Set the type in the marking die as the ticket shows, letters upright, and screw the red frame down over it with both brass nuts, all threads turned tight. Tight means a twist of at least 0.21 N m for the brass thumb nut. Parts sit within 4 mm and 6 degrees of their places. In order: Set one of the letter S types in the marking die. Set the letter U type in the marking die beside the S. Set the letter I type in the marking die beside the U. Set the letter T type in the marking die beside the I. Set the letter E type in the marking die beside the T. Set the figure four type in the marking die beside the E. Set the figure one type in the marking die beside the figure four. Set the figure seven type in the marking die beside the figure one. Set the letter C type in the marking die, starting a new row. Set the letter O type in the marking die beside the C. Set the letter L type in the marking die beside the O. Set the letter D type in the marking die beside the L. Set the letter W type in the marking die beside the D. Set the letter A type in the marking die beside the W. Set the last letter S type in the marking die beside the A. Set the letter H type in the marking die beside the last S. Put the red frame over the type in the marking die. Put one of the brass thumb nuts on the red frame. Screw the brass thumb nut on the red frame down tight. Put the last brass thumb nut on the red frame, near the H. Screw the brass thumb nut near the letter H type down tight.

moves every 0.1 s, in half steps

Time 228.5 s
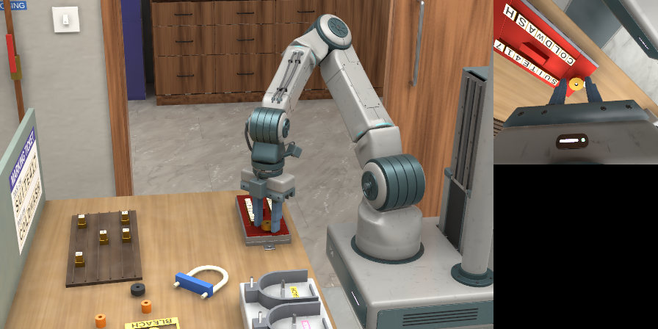C522 R508673581500600500579500438036e545587657

hold
hold
R500500502500500498500
hold
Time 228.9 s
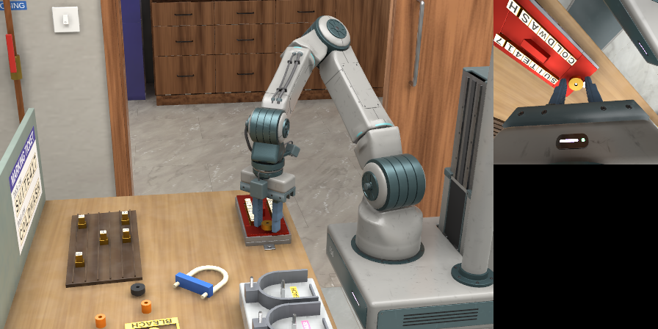C522 R509673581500600500582500443036e544588657

R500500500500500500500
R500500500500500500465
hold
hold
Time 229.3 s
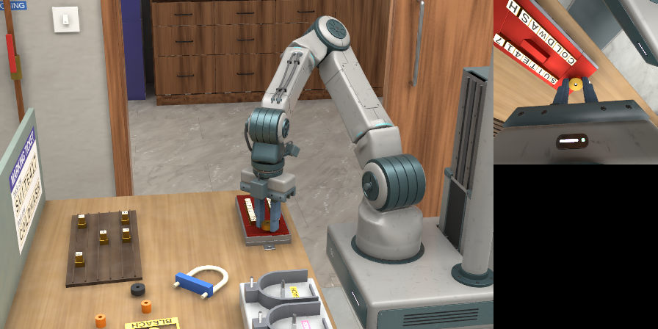C522 R509673581500600500583500444026e544588657

hold
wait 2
R498500500500550502500
R498500500500600502500
R500500500502626500500
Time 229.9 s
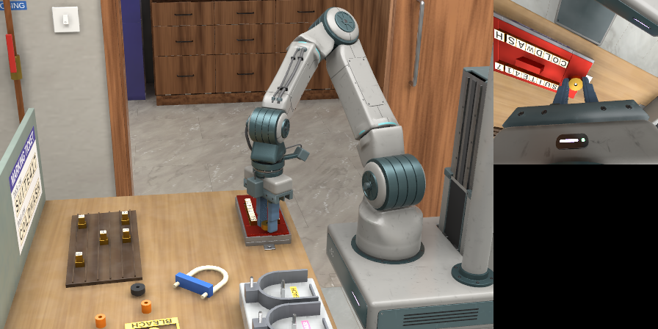C522 R509673581500600499551499414026e548582653

R500500500502628500500
R500500500502628500500
R500500500502626500500
R500500500502626500500
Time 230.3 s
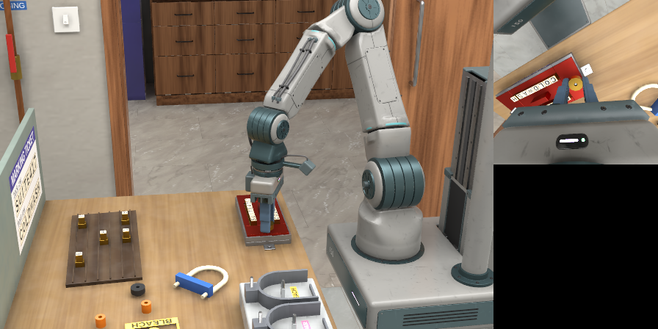C522 R509673581500600499464499407026e559568637

R500500500502626500500
R500500500502626500500
R498500500502626500500
R498500500502626500500
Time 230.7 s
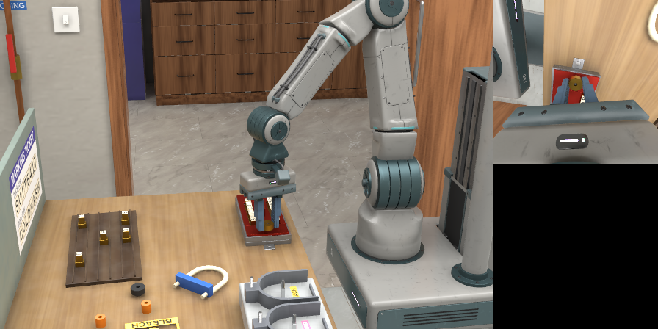C522 R509673581500600499404500471026e568560617

R498500500502626500500e520484428
R498500500502626500500
R498500500502626500500
R498500498502626500500
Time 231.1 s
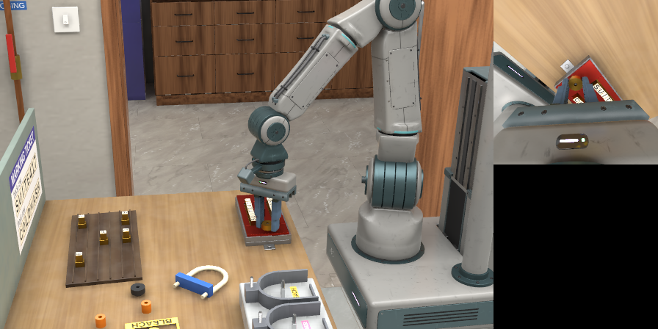C522 R509673581500600500417500556026e571557605

R498500498500626500500
R498500500500626502500
R498500500500624502500
R496500500500624500500
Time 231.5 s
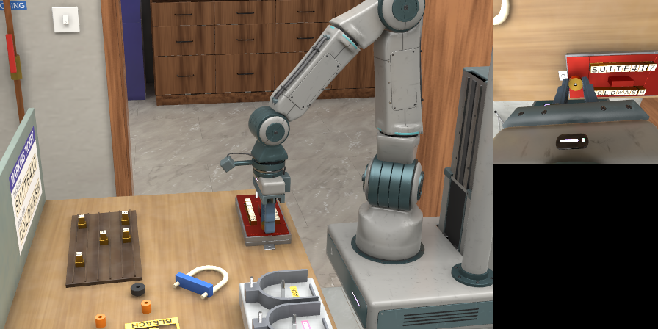C522 R509673581500600500492500600026e572557601

R496500500500626500500
R496500500502626502500
R496500500502626502500
R498500500502626502500
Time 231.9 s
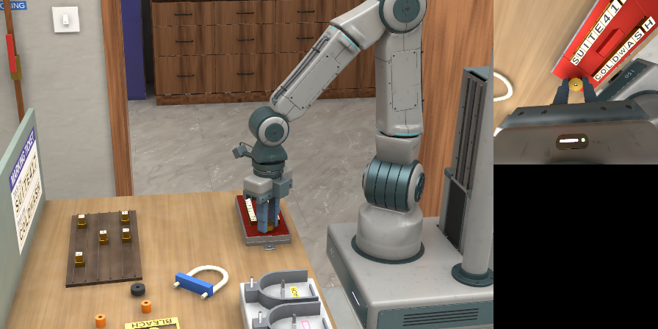C522 R509673581500600500573500568026e572557599

R498500500500626500500
R498500500500626500500
R498500502500626500500
R498500502502626500500
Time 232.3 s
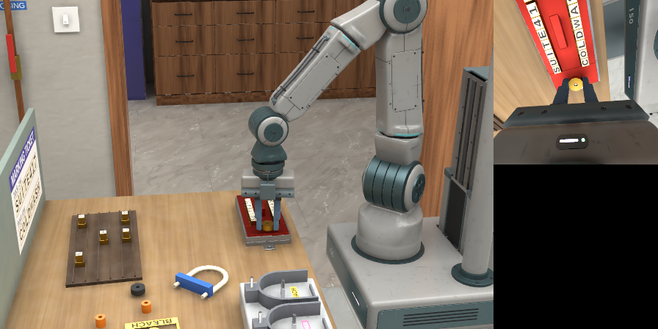C522 R509673581500600500599500485026e572557598

R498500502502618500500
R498500502502576500500
hold
R498500500500504502500
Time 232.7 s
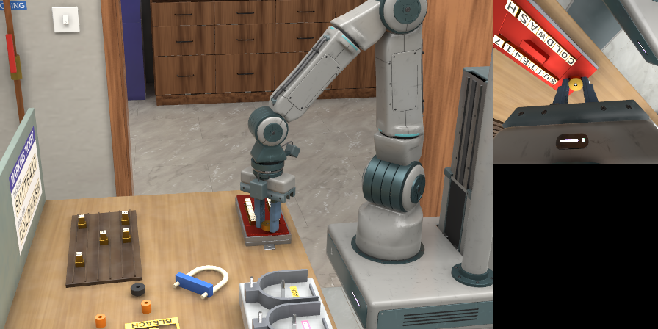C522 R509673581500600500582499443026e572557598

hold
hold
R498500502500498500510
hold
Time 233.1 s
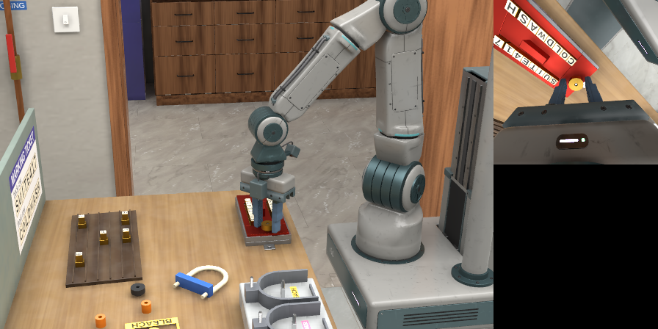C522 R508673581500600499582499442036e572557598

R500500500
hold
R500500500502490502500
R500500500500448500500
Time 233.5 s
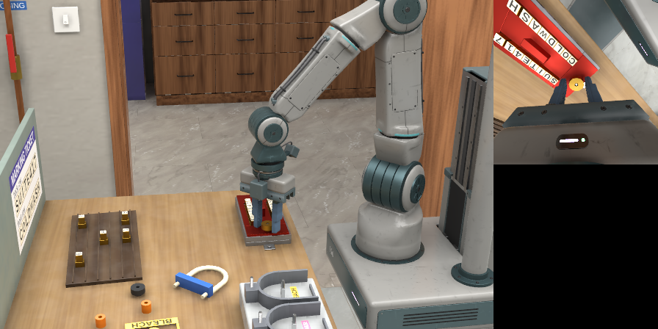C522 R508673581500600500585500448036e572557598

R500498500500402500500e500500510
R500498500500378500500
R500500500500374500500
R500500502500374500500
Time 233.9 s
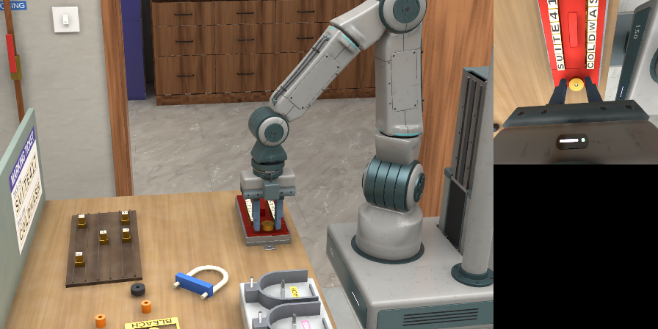C522 R508673581500600500596500529036e572557599

R500500500500374500500
R500500500500374498500
R500500500500374498500e496500508
R500500500500372500500
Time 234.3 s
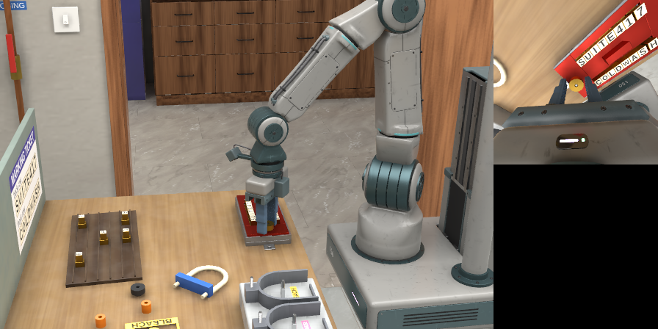C522 R508673581500600500538500593036e572557600

R502500500500372500500
R500500500500374500500
R500500500500374500500
R500500502500374500500e496500514
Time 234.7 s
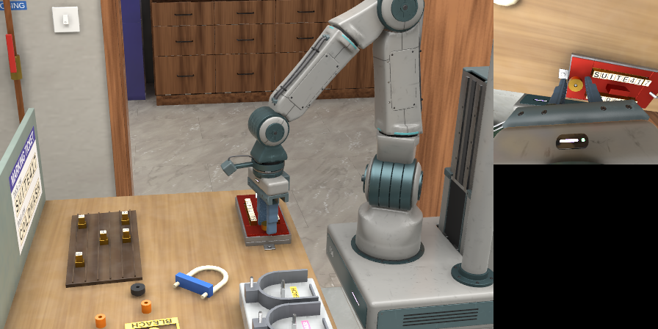C522 R509673581500600500451500587036e572557602

R500500500500374500500
R500500498500372500500e494502520
R500500500500372500500e493504528
R500500502500374500500e489508540
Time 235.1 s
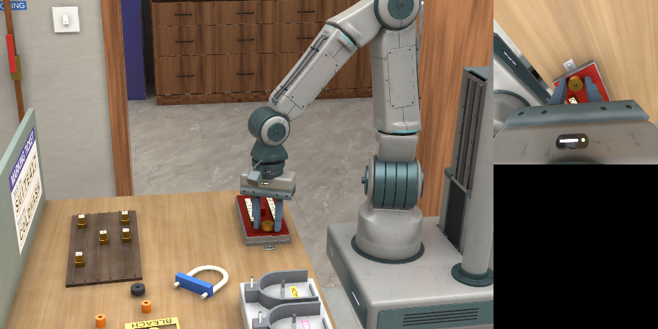C522 R509673581500600499401500515036e571557606

R498500500500374500500
R500498500500374500500e478516568
R500498500500374500500
R500500500500374500500e464530593
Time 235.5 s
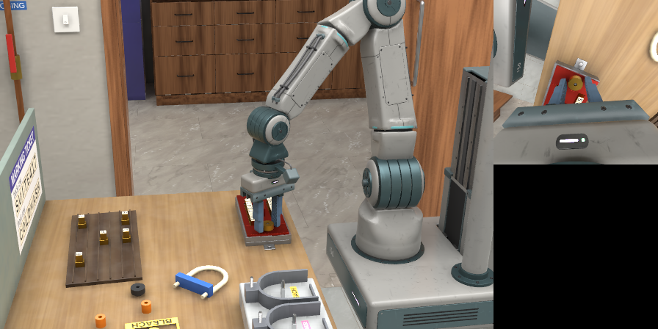C522 R509673581500600499426500432036e567560619

R500502500500374500500
R500500500500374500500
R500500500500374500500
R500500500500374500500
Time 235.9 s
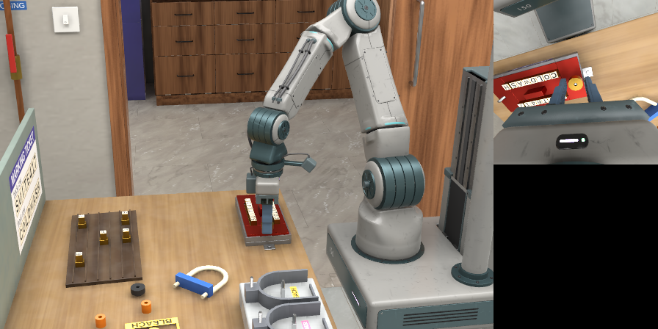C522 R509673581500600500507500400036e557569639

R500500500500374500500
R500500500500374500500
R500500498500382500500
R500500498500424500500
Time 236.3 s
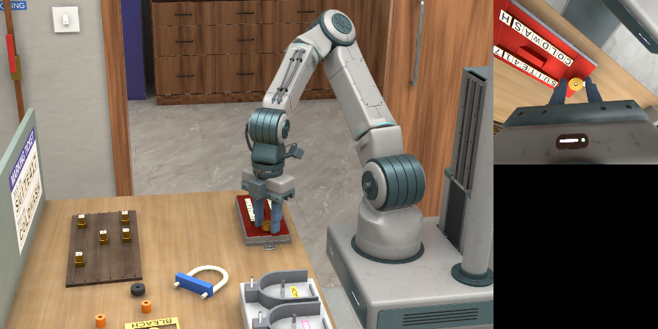C522 R509673581500600500575500433036e547583654

R500500500
hold
hold
R500500500500500500465
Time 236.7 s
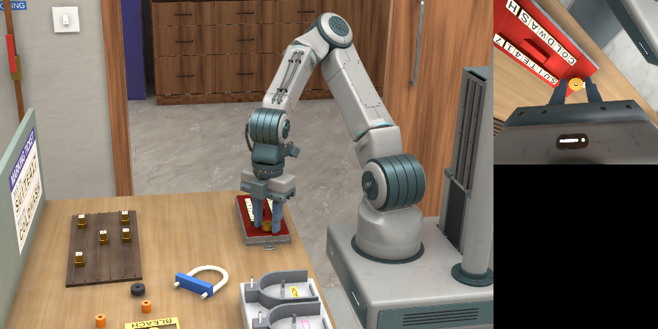C522 R509673581500600500582500443034e545586656

hold
hold
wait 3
R500500500500550500500e498502500
R500500500500598500500
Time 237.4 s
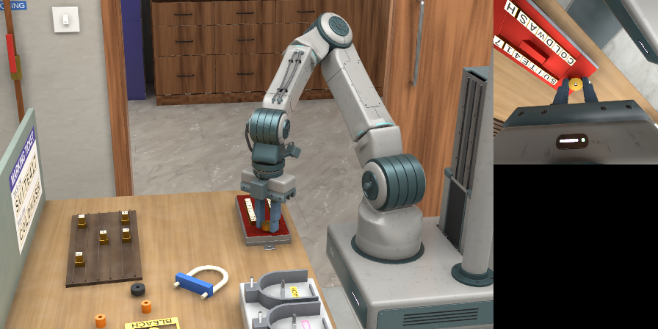C522 R509673581500600500576500435026e545586656

R500500500500620500500
R500500500500622500500
R500500500500624500500
R500500500502624500500
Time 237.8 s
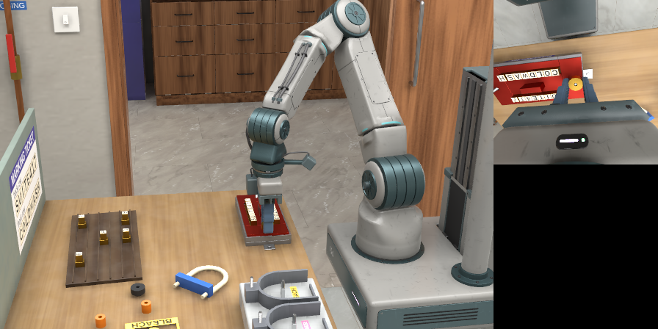C522 R509673581500600499499499400026e554573644

R500500500502622500500
R500500500502622500500
R500500500502622500500
R500500500502622500500
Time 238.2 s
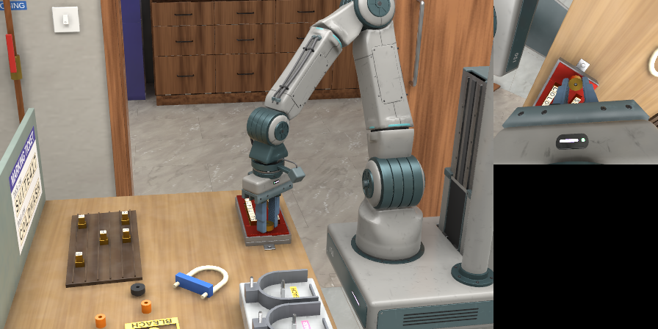C522 R509673581500600499423500436026e564562626

R500500500502622500500
R498500498502622500500
R498500498502622500500
R498500498502622500500
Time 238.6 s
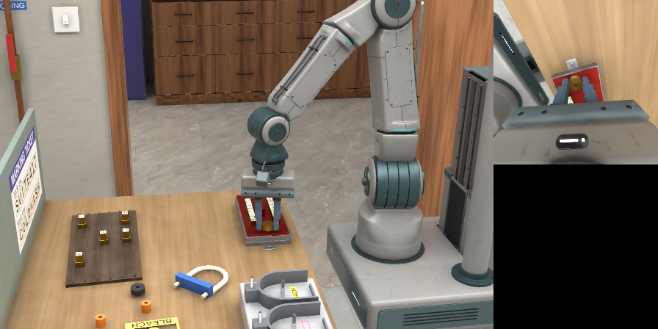C522 R509673581500600500400500507026e570557608

R498500498500622502500
R498500498500622502500
R496500498500622502500
R496500500500622500500
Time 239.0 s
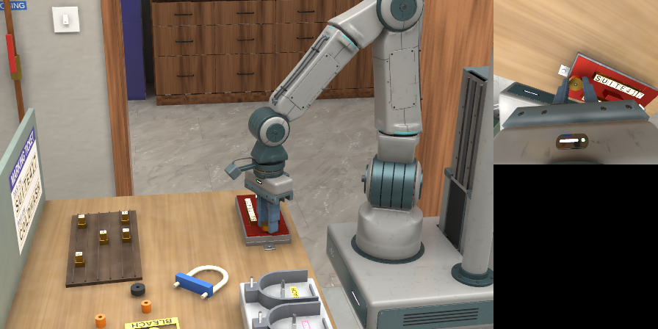C522 R509673581500600500450500587026e572557602

R496500500500622500500
R496500500500622502500
R496500500502622502500
R496500500502622502500
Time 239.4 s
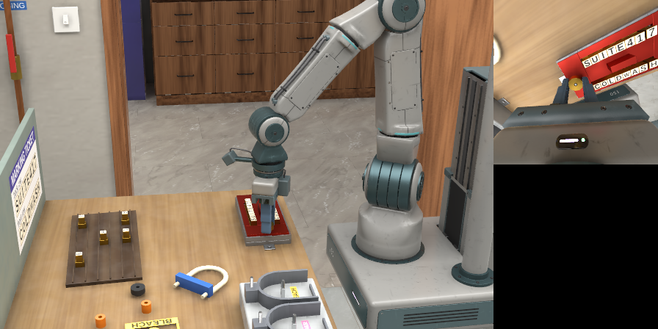C522 R509673581500600500524500597026e572557600

R496500500500622500500
R496500500500622502500
R496500502502622502500
R498500502502622500500
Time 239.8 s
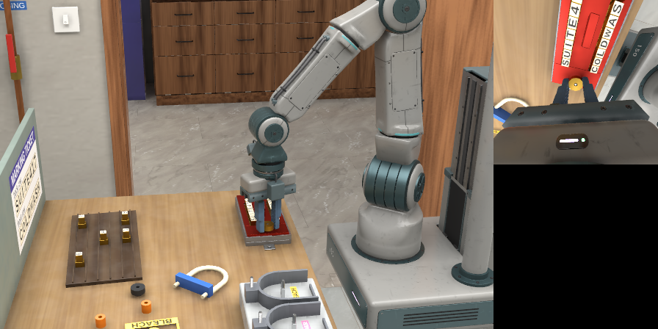C522 R509673581500600500594500534026e572557598

R498500502500622500500
R498500502500622502500
R498500502502622500500
R498500502502614500500
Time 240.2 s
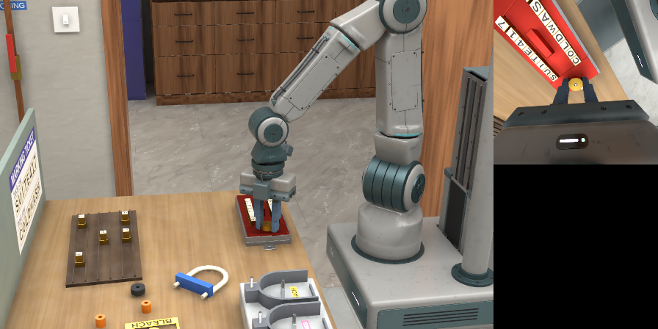C522 R509673581500600500587500450026e572556598

R498500502502574500500
R498500502500532502500
hold
hold
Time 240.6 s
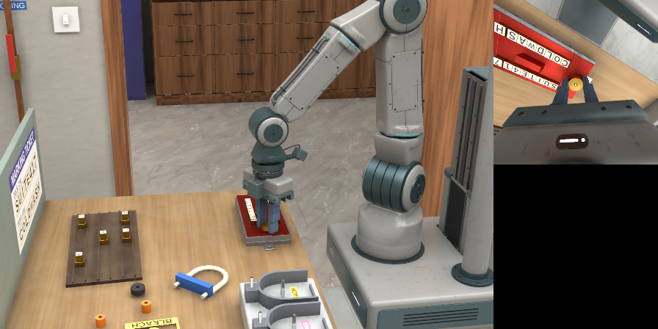C522 R509673581500600500566500425026e572556597

R500500500500528500500
R500500500500550500500
R500500502502542500500
hold
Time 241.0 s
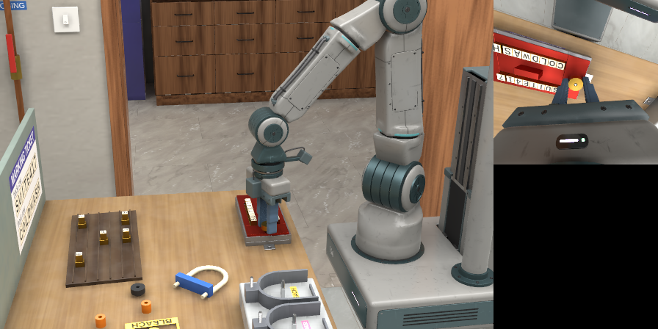C522 R509674581500600500548500412028e572556597

hold
hold
R498500500500500500510
R498500500500500500508
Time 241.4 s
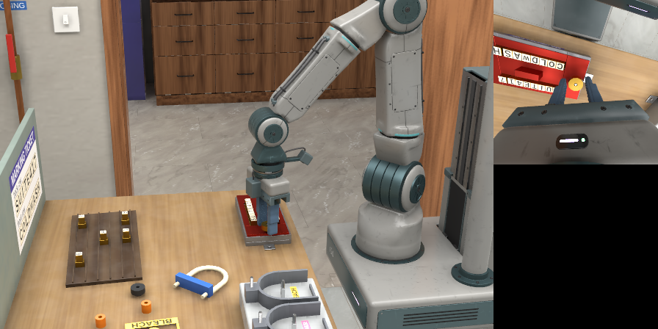C522 R509674581500600500545500411037e572556597

hold
hold
R502500500500476500500
R500498500500434500500
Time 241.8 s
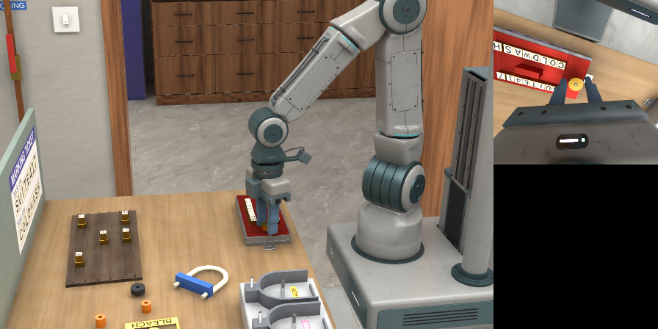C522 R509674581500600500550500413035e572556597

R500498500500402500500
R500500500500392500500
R500500500500390500500
R500500500500390500500
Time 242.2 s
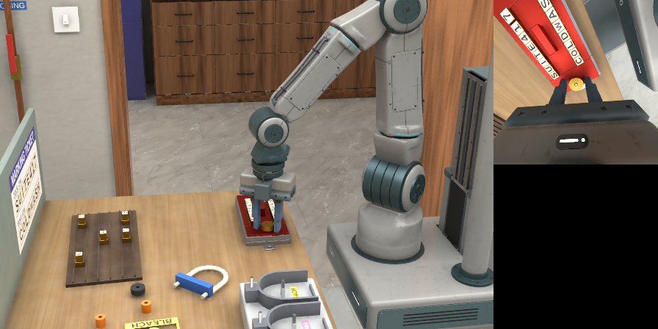C522 R509673581500600500598501478035e572556597

R500500500500390498500
R500500500500388498500
R500500500500412500500
R500500500498454500500
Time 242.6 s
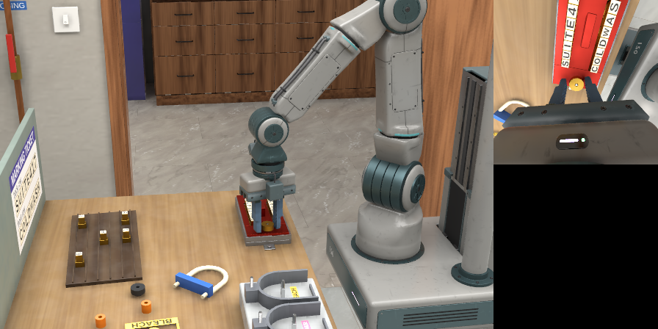C522 R509673581500600500590500544035e572556598

hold
hold
hold
R500500502500500500465
hold
